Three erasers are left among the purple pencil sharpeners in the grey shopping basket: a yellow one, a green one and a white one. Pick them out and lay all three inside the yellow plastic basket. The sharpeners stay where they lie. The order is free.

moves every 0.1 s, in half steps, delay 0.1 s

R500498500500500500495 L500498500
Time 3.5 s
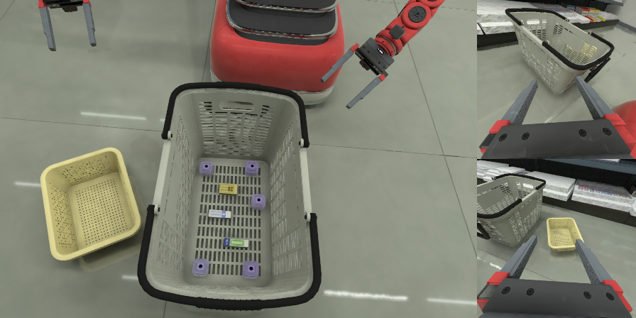C560 R405630393522545413403500475080e413555451 L565640374431546444429471565080e626584453

R500500489502500501500 L499490493
R504506471506500501500 L498478481
R514512440514500502500e506476439 L495464467
R527516411524500504500e520458397 L493452453
R546512389537498506500e541434365 L493450453
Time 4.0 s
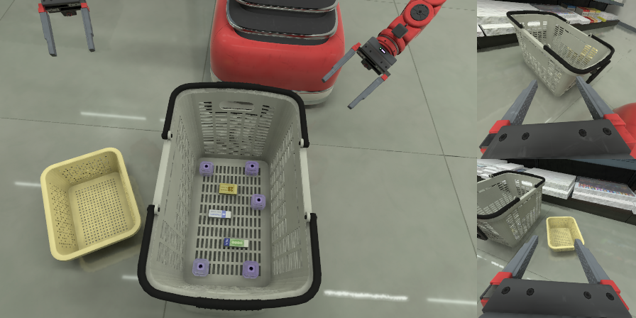C560 R406631389522547415403501476075e412554448 L565638372431546444429471564080e627583451

R564508379548498506500e551412350 L493454457e502478466
R581498374554498507500e559394347 L495466472
R597494379560496508500e576392343 L499480484
R602490386562496508500e592402342
R607484390562498508500e603412340
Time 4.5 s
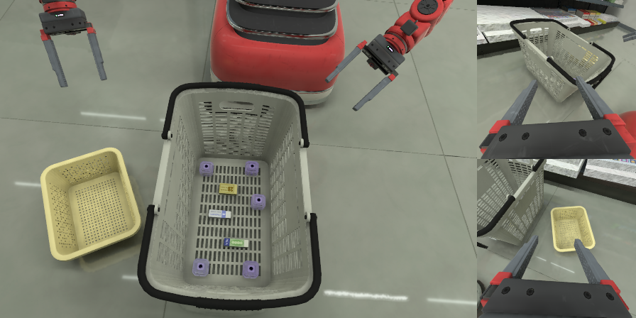C560 R419633365521573435403506475075e421539422 L563630364431546444429471565080e627578445

R607482395559500509500e610424341
R610480398555502510500e624440343
R613478402550504510500e641456349
R617480406546504510500e657476358
R622482410539506511500e670496377
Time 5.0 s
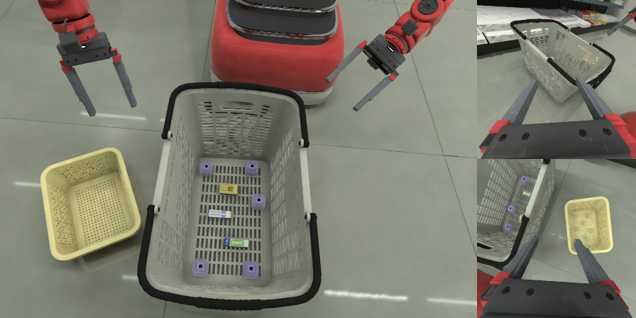C560 R440630346518592467403511477075e442525392 L564630364431546444429471564080e627578445

R627486415533508510500e670510397
R631490419526510510500
R636494423519512511500
R642504433511512509500
R643516442505514509500
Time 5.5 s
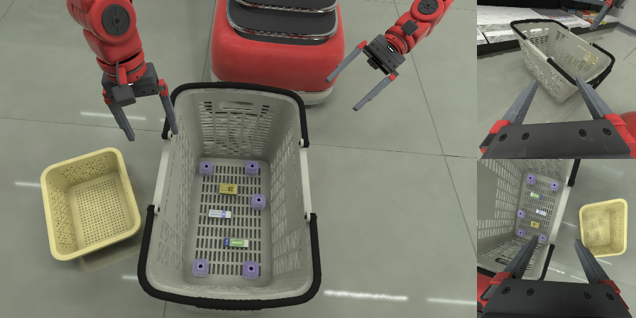C560 R464628330512598485402509485075e472525372 L564630364431546444429471564080e627578445

R645532456499514508500
R641552474494516508500
R628574499490516508500
R612596524488516508500e601570519
R586612543486516507500e592586535
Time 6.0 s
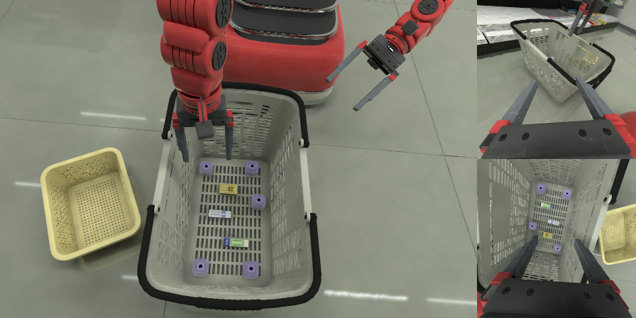C560 R491637323504599483400504494075e496531366 L564630364431546444429471564080e627578445

R559620558484516506500e580602552
R535620564485514504500e556604552
R515614564488512503500e534598546
R501594551489510504500
R495576540
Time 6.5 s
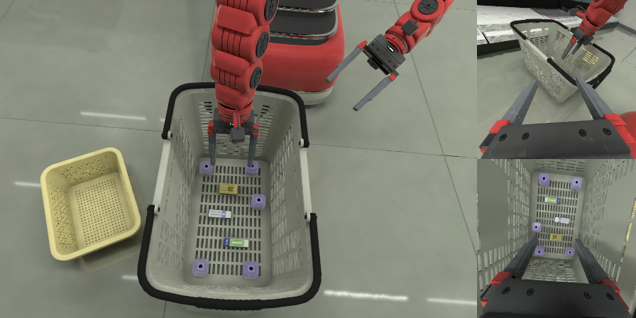C560 R502660333500597475400501503075e510549374 L564630364431546444429471565080e627578445

R493550525
hold
R498510505498502499500
R499502502
hold
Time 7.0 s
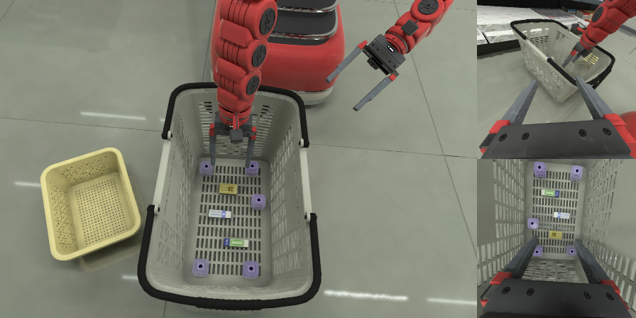C560 R501668337498596473400500506075e512558378 L564630364431546444429471564080e627578445

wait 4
R497496501 L500496500
hold
hold
hold
L499498502
R499506502e500510500 L499506502e500510500
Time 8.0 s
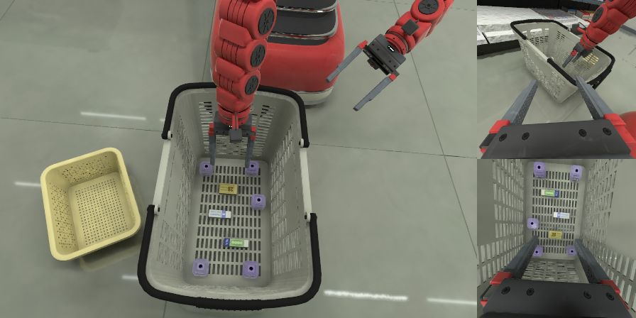C560 R501668337498596473400500506075e511558378 L564630364431546444429471564080e627578445

R500520500e500524500 L499522502e500524500
R499540502e500544500 L500540500e500542500
R500558500e500562500 L500558500e498558499
R499570502e499574502 L500568500e496568498
R500566500e499570502 L500566500e498568499
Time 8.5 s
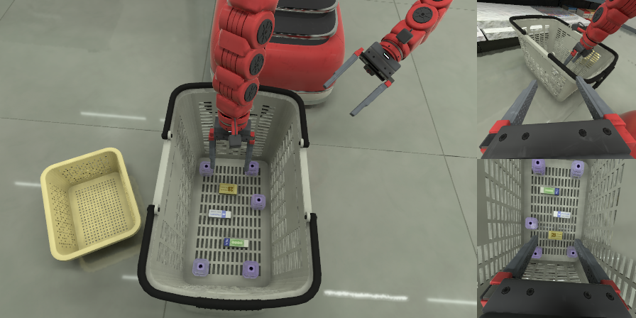C560 R501673337498596473400500506075e511563378 L564635364431546444429471564080e627583445

R499564502e499568502 L500564500e498564499
R499558502e500560500 L500558500e500560500
R499558502e500562500 L499558502e500560500
R500560500e500564500 L499560502e500562500
R500558500e500562500 L500558500e501560498
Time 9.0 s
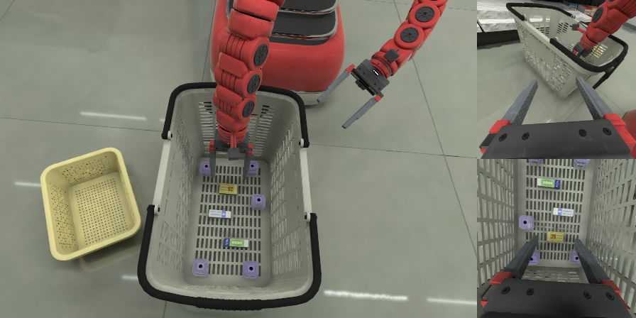C560 R501686337498596473400500506075e511576378 L564648364431546444429471565080e627596445

R502550501e501552498 L500550500e503554499
R499534502e502536496 L500534500e503538499
Le503522499
hold
hold
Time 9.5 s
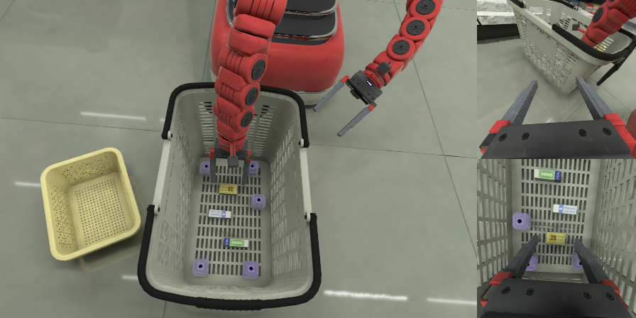C560 R501695337498596473400500506075e511585378 L564657364431546444429471564080e627605445

hold
R500514500
R500530500
R500550500
R501562503
R502560501
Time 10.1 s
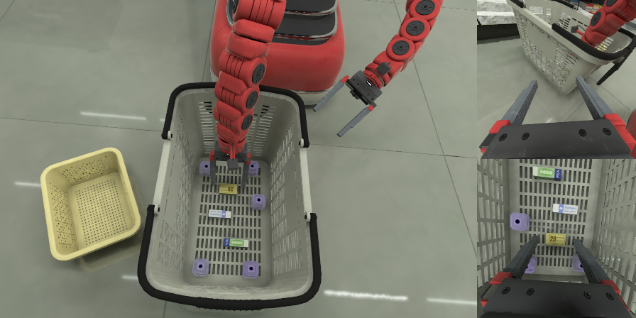C560 R501698337498596473400500506075e511589379 L564657364431546444429471564080e627605445

R505556504
R504546500498498499500
R502536501
R504522502
R502512501498500499500
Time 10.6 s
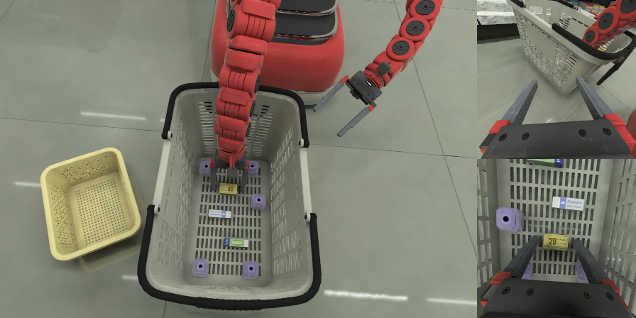C560 R501709337498597474400499505075e508603385 L564657364431546444429471564080e627605445

hold
R501500498498500499465
hold
hold
hold
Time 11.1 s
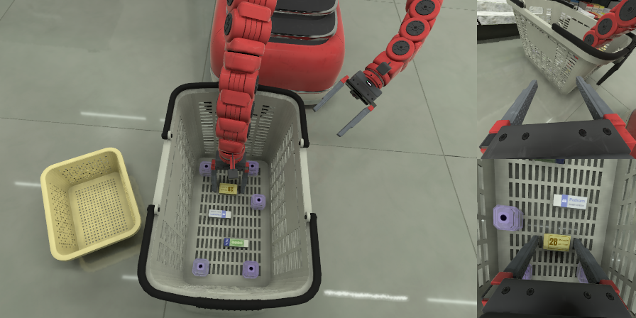C560 R501711337498596473400500505066e507606387 L564657364431546444429471564080e627605445

hold
hold
hold
hold
R501478494e510470478
R499454487e515438458
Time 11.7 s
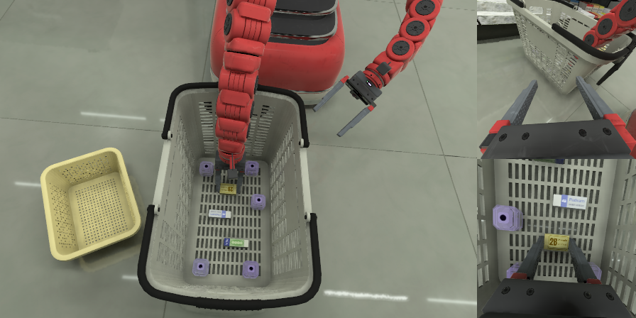C560 R501711337498596473400500505049e507606387 L564657364431546444429471565080e627605445

R501420474
R503394469500502500500
R503370455
R503360451498502499500
R499354445
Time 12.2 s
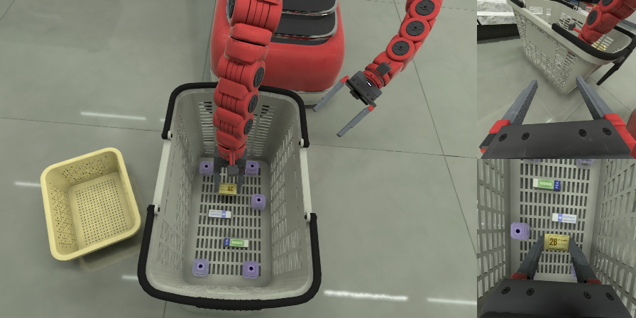C560 R501694331498596471400500506049e510589376 L564657364431545444429471565080e627605445

R496354441497502497500e501384483
R489354438497502497500
R479356440497504497500
R470356440496504498500
R460360447496504498500e477412498
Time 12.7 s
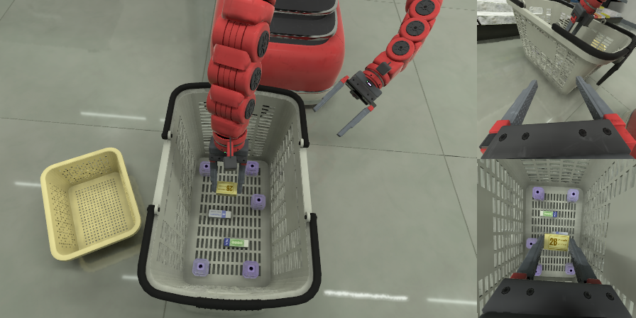C560 R499666319500595468400502508049e509565372 L564657364431545444429471565080e627605445

R448360446496506498500e469418495
R435364449498508499500e463422490
R419372456498508499500e457436494
R402382464498510499500e448448494
R381402481500510500500
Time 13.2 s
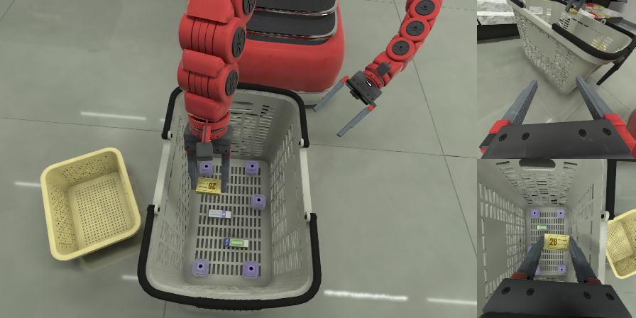C560 R490643309499594466401503511049e503549371 L564657364431545444429471564080e627605445

R366426496501512498500
R354454513500512500500
R351482529503514499500
R350508540502516501500
R354530550504516502500
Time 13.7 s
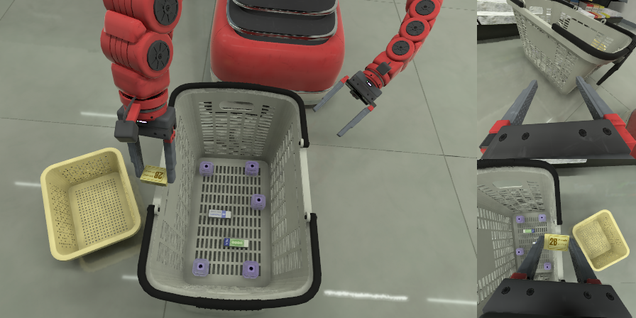C560 R463630309497594467402504519049e489544371 L564657364431546444429471565080e627605445

R360550557504518502500
R367564560504518502500
R375574562503520503500
R381580564503520503500
R387590565503520503500
